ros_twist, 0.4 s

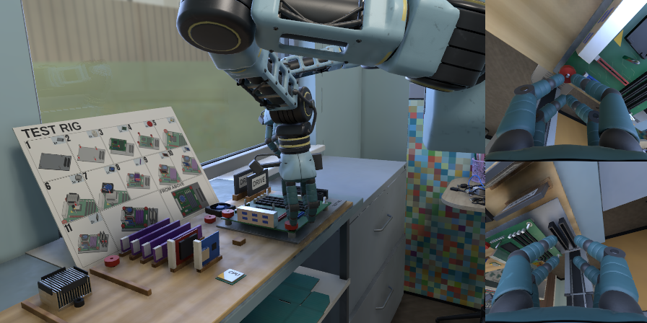R 489 -141 134, -35 14 -93, -38 -92 0, 23, tips 19 -20 131, 19 19 131, -19 19 131, -19 -19 131. L 329 115 60, -6 -4 -100, 60 -80 -1, 8, tips 19 14 129, 19 -10 130, -19 -5 131, -19 5 131. Base. Camera -5 783 342, 56 -80 -22, -82 -56 -5

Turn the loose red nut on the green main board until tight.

right_twist: {linear: {x: 0.000, y: 0.000, z: 0.000}, angular: {x: 0.00, y: 0.00, z: 0.00}}
right_gripper: {position: 0.023}
right_thumb: {thumb_x: 0.000, thumb_y: 0.000, thumb_z: 0.000}
right_index: {index_x: 0.000, index_y: 0.000, index_z: 0.000}
right_middle: {middle_x: 0.000, middle_y: 0.000, middle_z: 0.000}
right_ring: {ring_x: 0.000, ring_y: 0.000, ring_z: 0.000}
left_twist: {linear: {x: -0.003, y: 0.011, z: 0.000}, angular: {x: -0.01, y: -0.01, z: -0.67}}
left_gripper: {position: 0.000}
left_thumb: {thumb_x: 0.000, thumb_y: 0.000, thumb_z: 0.000}
left_index: {index_x: 0.000, index_y: 0.000, index_z: 0.000}
left_middle: {middle_x: 0.000, middle_y: 0.000, middle_z: 0.000}
left_ring: {ring_x: 0.000, ring_y: 0.000, ring_z: 0.000}
cmd_vel: {linear: {x: 0.000, y: 0.000}, angular: {z: 0.000}}
